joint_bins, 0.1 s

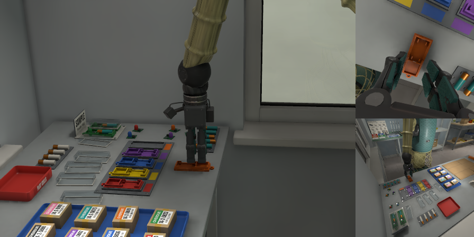R joints 137 7 -16 116 15 -22 135, 629 -394 48, 0 0 -100, 26 -97 0, 45. Torso joints 510. Base. Camera 188 883 655, 34 -87 -35, -94 -35 -4

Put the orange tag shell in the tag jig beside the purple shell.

129 128 128 129 128 128 128 103 127 128 128 128
